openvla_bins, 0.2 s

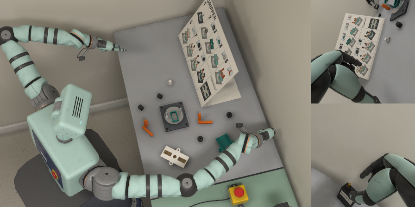R 475 125 1878, 20 3 98, 94 -30 -19, 20, tips 13 17 104, 13 62 106, 5 37 62. L -188 -248 2020, 38 8 92, -92 -5 39, 61, tips 13 11 103, 13 -89 104, 5 -37 63. Base. Camera 1838, -7 -44 -89

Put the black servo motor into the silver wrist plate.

129 127 129 140 120 150 62 128 128 128 128 128 128 128 128 128 128 128 128 128 128 128 192 128 128 128 128 128 128 128 128 128 128 128 128
